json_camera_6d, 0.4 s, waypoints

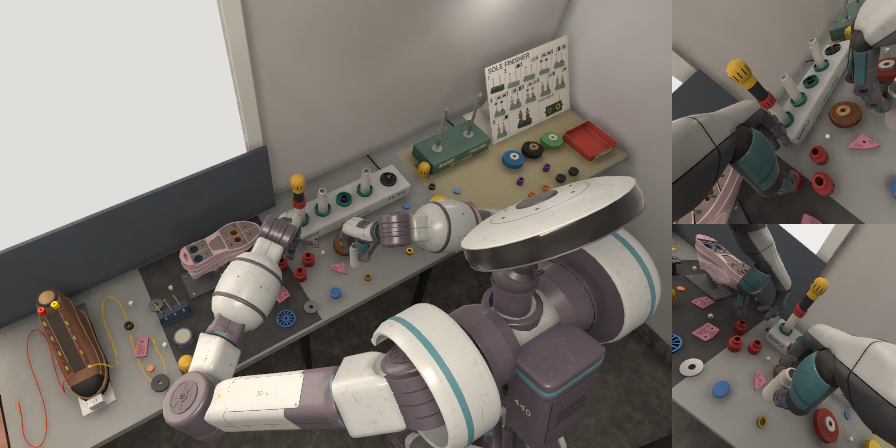R 58 81 1483, -1 58 82, -64 -63 44, 23, tips 21 34 153, 34 78 155, 8 77 154. L -134 65 1510, -4 59 81, -3 81 -59, 51, tips 22 -22 153, 34 -94 155, 9 -94 154. Base. Camera 1403, 1 -58 -81
{"right": {"position": [0.058, 0.081, 1.483], "rotation": [-0.772, 0.513, -0.375, -0.635, -0.634, 0.442], "gripper": 0.023, "thumb": [0.021, 0.034, 0.153], "index": [0.034, 0.078, 0.155], "middle": [0.008, 0.077, 0.154]}, "left": {"position": [-0.134, 0.065, 1.510], "rotation": [0.999, 0.049, 0.012, -0.033, 0.807, -0.590], "gripper": 0.051, "thumb": [0.022, -0.022, 0.153], "index": [0.034, -0.094, 0.155], "middle": [0.009, -0.094, 0.154]}, "base": [0.000, 0.000, 0.000]}

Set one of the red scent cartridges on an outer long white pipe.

{"right": {"position": [0.047, -0.017, 1.527], "rotation": [-0.810, 0.474, -0.345, -0.586, -0.667, 0.461], "gripper": 0.008, "thumb": [0.024, 0.057, 0.146], "index": [0.032, 0.064, 0.150], "middle": [0.008, 0.067, 0.150]}, "left": {"position": [-0.178, 0.096, 1.555], "rotation": [0.998, 0.060, -0.032, -0.068, 0.816, -0.574], "gripper": 0.052, "thumb": [0.022, -0.022, 0.153], "index": [0.033, -0.094, 0.155], "middle": [0.009, -0.094, 0.154]}, "base": [0.000, 0.000, 0.000]}
